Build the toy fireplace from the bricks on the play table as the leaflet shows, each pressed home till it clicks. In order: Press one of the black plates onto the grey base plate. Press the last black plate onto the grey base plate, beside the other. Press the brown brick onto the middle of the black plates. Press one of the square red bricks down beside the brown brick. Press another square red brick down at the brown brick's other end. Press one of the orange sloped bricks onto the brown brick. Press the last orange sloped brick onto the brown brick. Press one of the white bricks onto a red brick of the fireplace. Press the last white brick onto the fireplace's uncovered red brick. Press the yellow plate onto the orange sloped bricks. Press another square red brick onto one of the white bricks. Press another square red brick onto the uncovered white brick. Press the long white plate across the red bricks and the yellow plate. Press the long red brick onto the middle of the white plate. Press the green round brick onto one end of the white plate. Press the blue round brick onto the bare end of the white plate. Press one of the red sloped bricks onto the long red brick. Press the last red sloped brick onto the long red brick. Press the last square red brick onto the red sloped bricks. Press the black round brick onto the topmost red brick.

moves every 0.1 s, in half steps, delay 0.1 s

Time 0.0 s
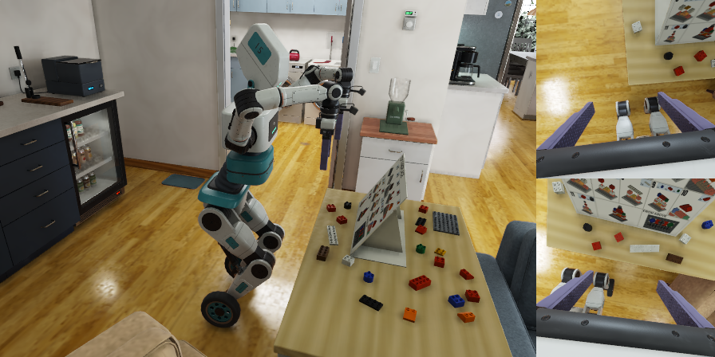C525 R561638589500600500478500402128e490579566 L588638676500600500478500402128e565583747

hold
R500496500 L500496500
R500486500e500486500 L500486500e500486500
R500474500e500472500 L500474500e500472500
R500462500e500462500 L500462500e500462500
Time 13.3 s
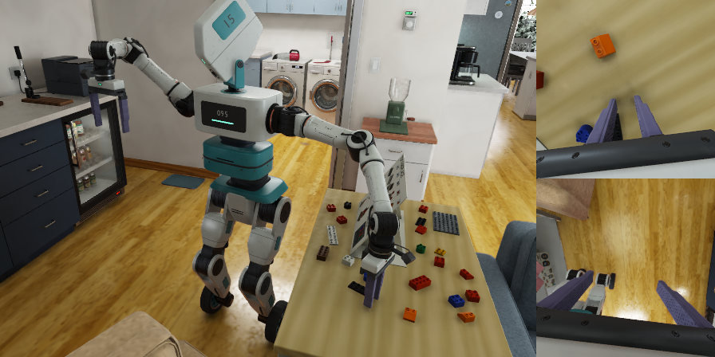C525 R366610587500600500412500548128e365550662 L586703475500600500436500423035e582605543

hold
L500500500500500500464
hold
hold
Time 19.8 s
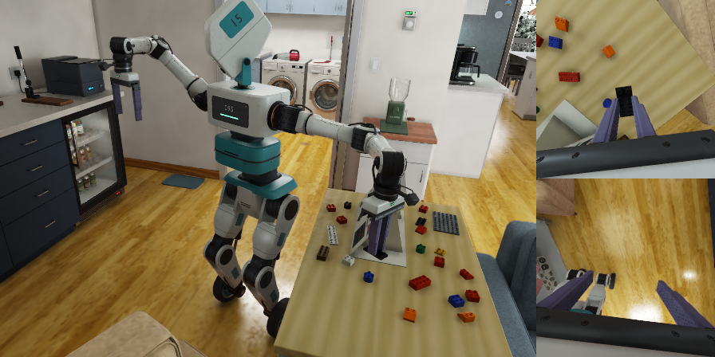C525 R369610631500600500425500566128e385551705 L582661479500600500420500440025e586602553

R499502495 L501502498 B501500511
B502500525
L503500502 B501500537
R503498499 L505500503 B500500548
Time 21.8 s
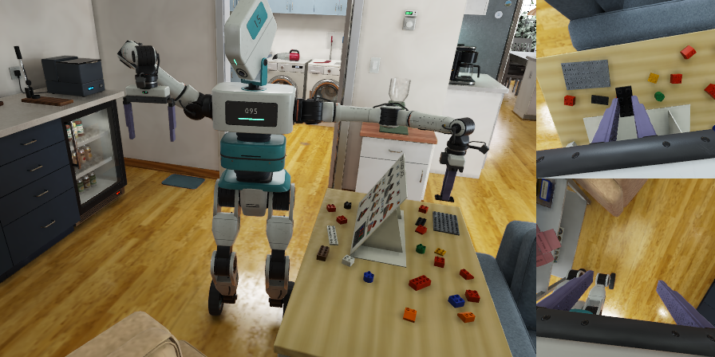C525 R410610561500600500400500508128e378550629 L671661568499600500472500404025e629602630

hold
L506514509500490500500
L513526517500480500500
L517532522500472500500
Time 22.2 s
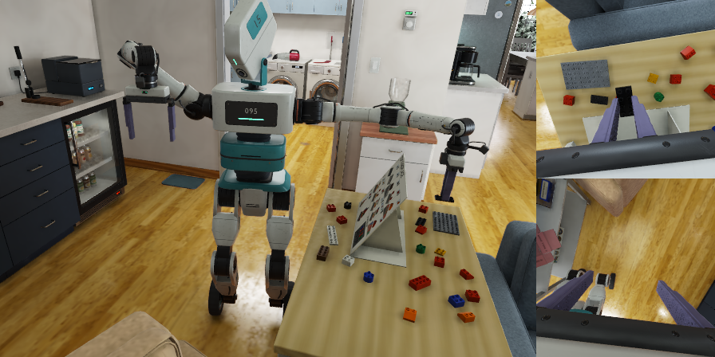C525 R409610561500600500400500508128e378550629 L672663569500600500477500403025e629603631

L515530521500466500500
L514530520500462500500
L514528520500462500500
L514528520500464500500
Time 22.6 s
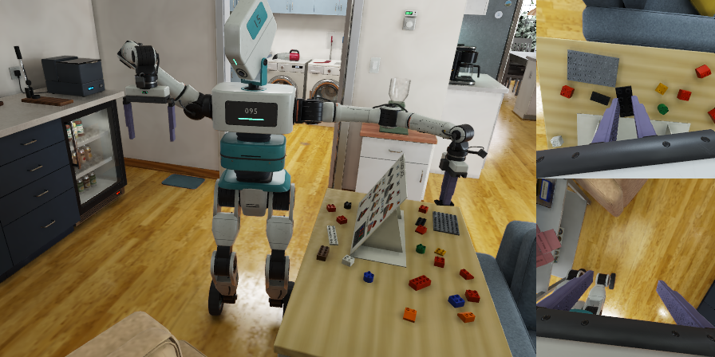C525 R409610561500600500400500508128e378550629 L675669573499600500499500400025e630603633

L514530520498464499500
L515530521498464499500
L514528520500464500500
L515528518500462500500
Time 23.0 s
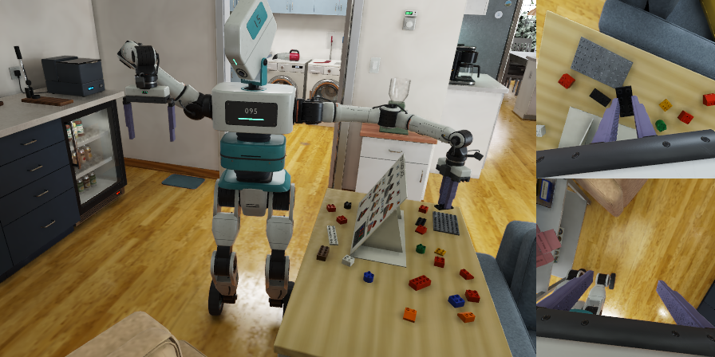C525 R409610561500600500400500508128e378550629 L678676578500600500527500404025e630604635

L515530518500462500500
L514530520500464500500
L515528518500464500500
L515530518500464500500
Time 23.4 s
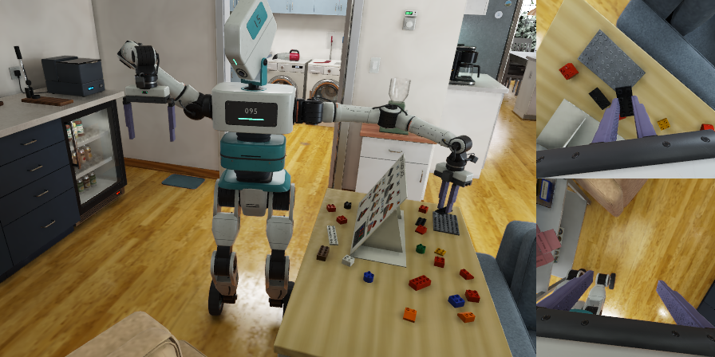C525 R409610561500600500400500508128e378550629 L681683583499600500556500417025e630604636

L513530517500464500500
L513530517500464500500
L513530517500464500500
L511532516498462499500
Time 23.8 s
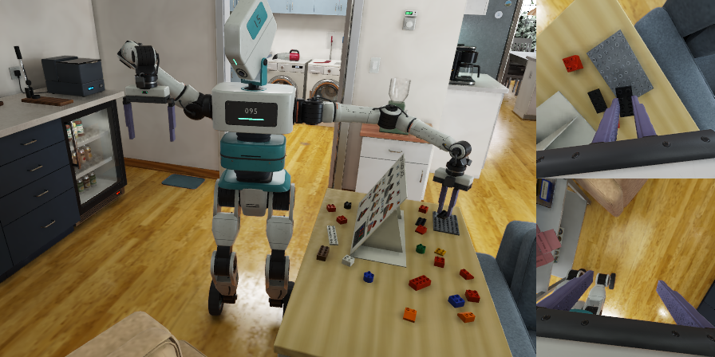C525 R409610561500600500400500508128e378550629 L684689586499600500575500433025e630604634

L511532516500462500500
L511532513500464500500
L506532509500468500500
L503520507501480498500
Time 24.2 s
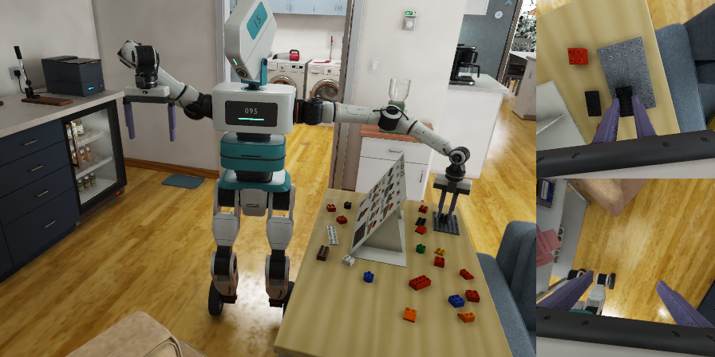C525 R409610561500600500400500508128e378550629 L687696589499600499590500457025e629605632

L502506501
hold
hold
L500506500
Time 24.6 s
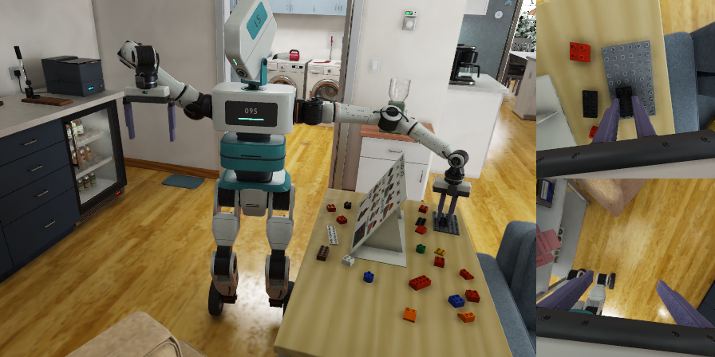C525 R409610561500600500400500508128e378550629 L687699590500600500594500466025e629605631

L499512502
L499514502
L500514500499500502500
L498518499
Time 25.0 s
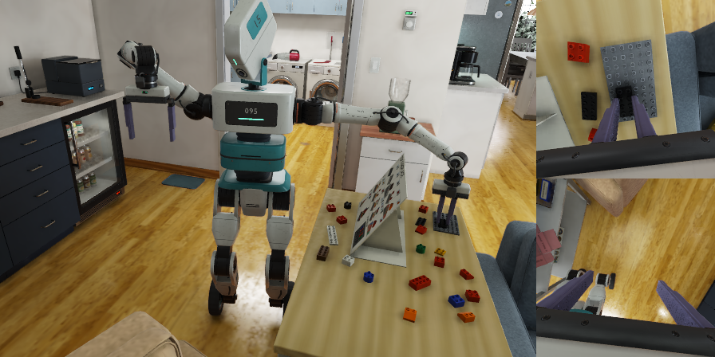C525 R409610561500600500400500508128e378550629 L687701590500600499594500466025e629605629

L498528499
L498534499
L500538500
L498540499
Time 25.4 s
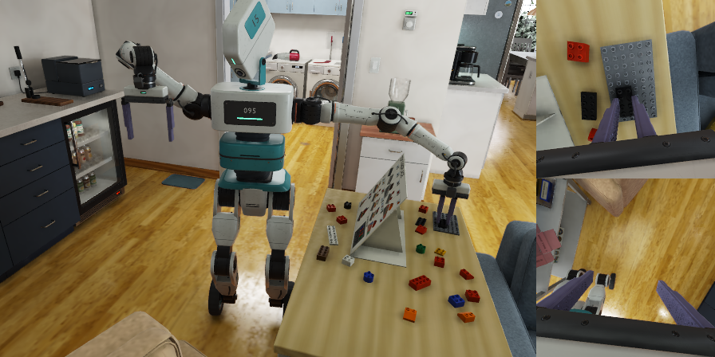C525 R408610562501600500400501508128e378550629 L687701590500600499594500466025e629606627

L498536499
L498524499
L498510499
L498508499
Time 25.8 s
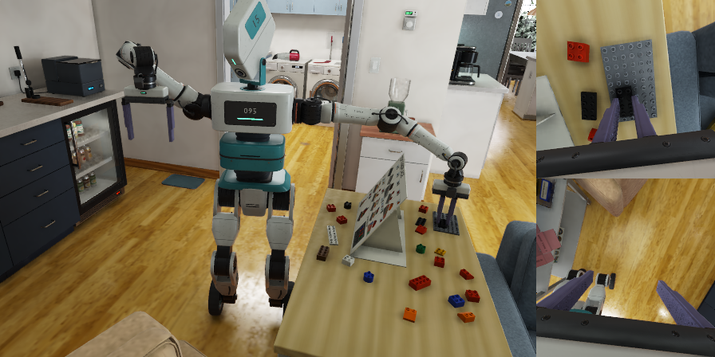C525 R409610561500600500400500508128e378550629 L687701590500600499594500466025e629606627

hold
hold
hold
L498502499
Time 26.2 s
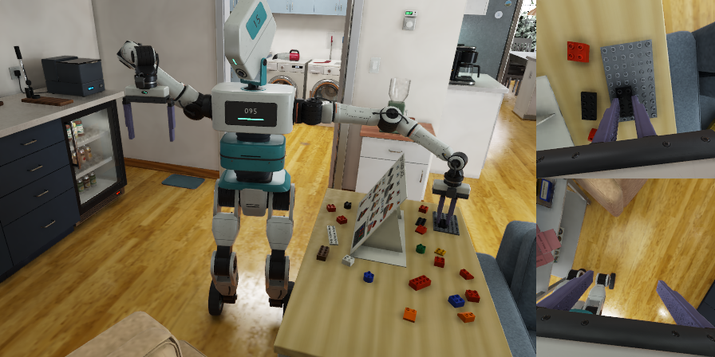C525 R409610561500600500400500508128e378550629 L687701590500600499594500466025e629605629

L498496499
hold
L500498500
L500504500
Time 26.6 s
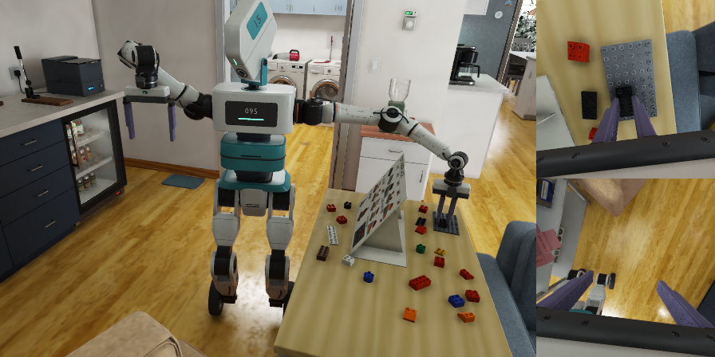C525 R409610561500600500400500508128e378550629 L687700590499600499594500465025e629605629

L500508500
L500506500501500498500
hold
hold
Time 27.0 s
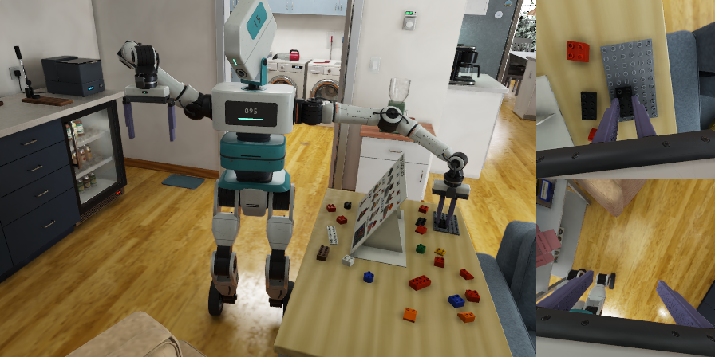C525 R409610561500600500400500508128e378550629 L687701590500600500594500465025e629605629

L500516500
L500526500
L500532500
L500536500
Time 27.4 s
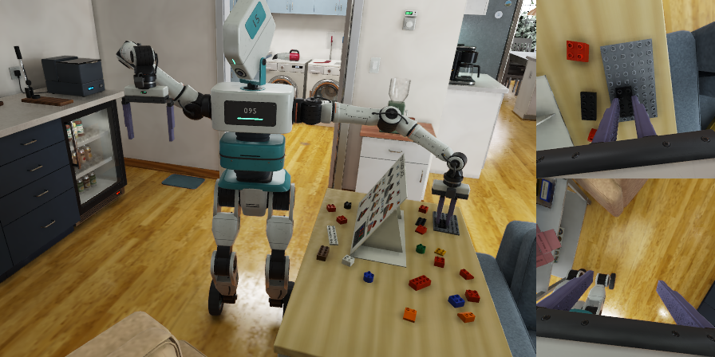C525 R408610561500600500400500508128e378550629 L687702590500600499594499466025e629606628

L500532500
L500530500
L500516500
L500504500
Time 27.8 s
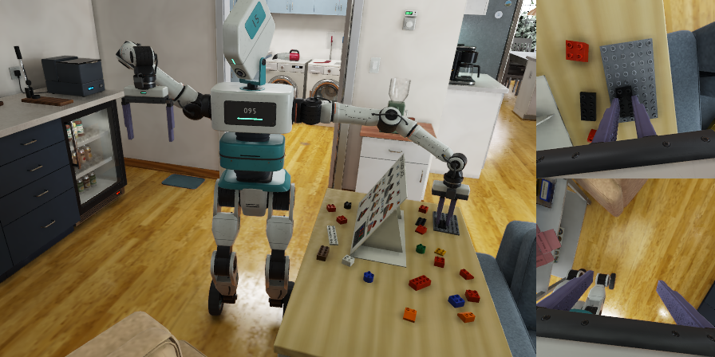C525 R408610561500600500400500508128e378550629 L687702590500600499594500466025e629606626

L500502500
hold
L499500502
hold
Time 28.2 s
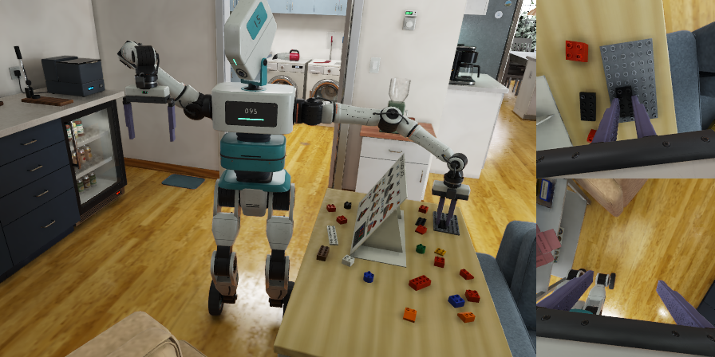C525 R409610561500600500400500508128e378550629 L687702590500600500594500465025e629606629

hold
L500500500500500500522
hold
hold
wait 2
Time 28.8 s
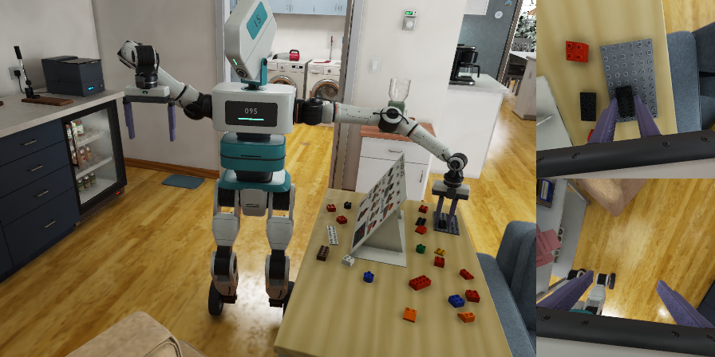C525 R409610561500600500400500508128e378550629 L687702590500600500594500465043e629605629

L500502500
hold
hold
L495484501500502500500
L485468505499506502500
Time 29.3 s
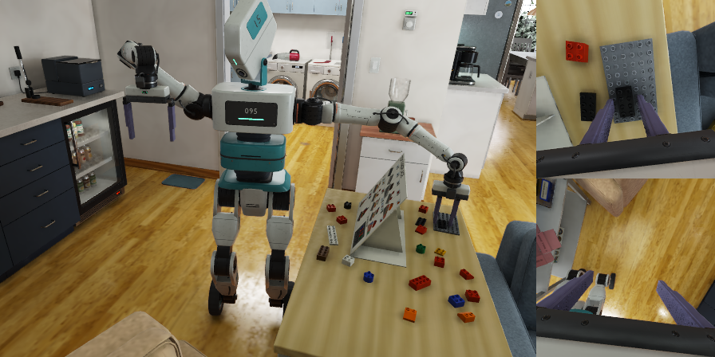C525 R409610561500600500400500508128e378550629 L687702590500600500594500465047e629605629

L461466514499512502500
Re500500500 L438476521500518500493e499484591
L433490522500520500500
L434506520500518500500
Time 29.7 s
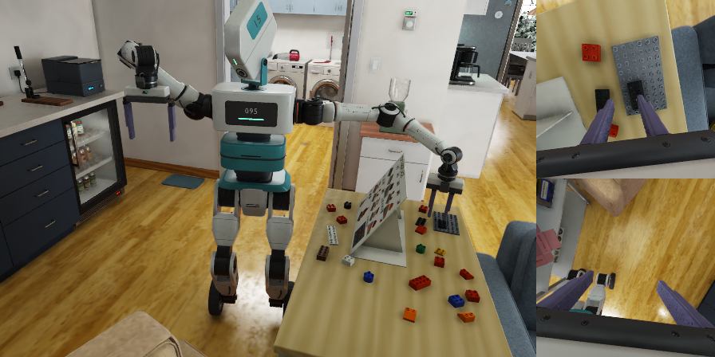C525 R410610561500600500400500508128e378550629 L679696593500600499590500457047e630603644

L449522514502514501500
L471526508501510503500
L488518504
L496508502
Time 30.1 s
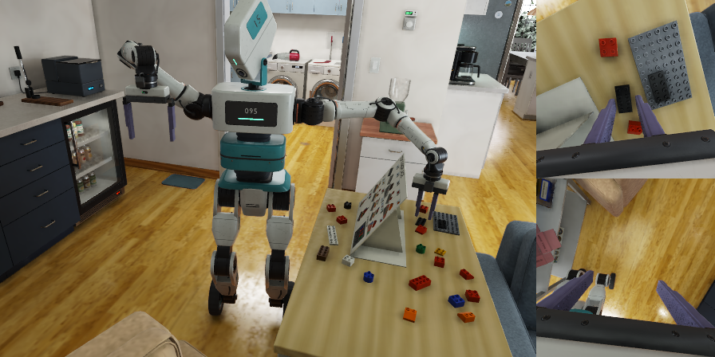C525 R409610561500600500400500508128e378550629 L668699596500600500585500447040e629601652

hold
hold
hold
hold
L498510499500502500500
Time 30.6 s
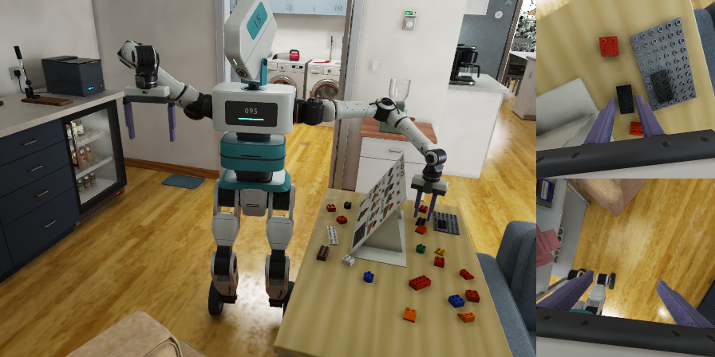C525 R409610561500600500400500508128e378550629 L668700597499600500585500447040e629601652

L498518499501502498496
L500518500
L500512500
hold
